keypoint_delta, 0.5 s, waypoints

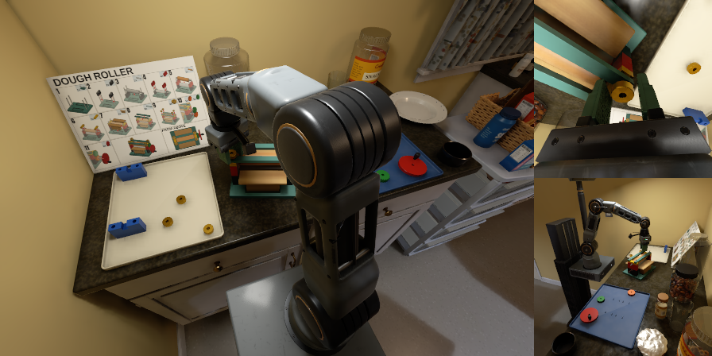R -99 455 455, 0 100 0, -68 0 -74, 37. Base. Camera 602, 0 78 63, 100 0 0

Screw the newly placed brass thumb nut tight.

R501500500459500515540500485 B500500500
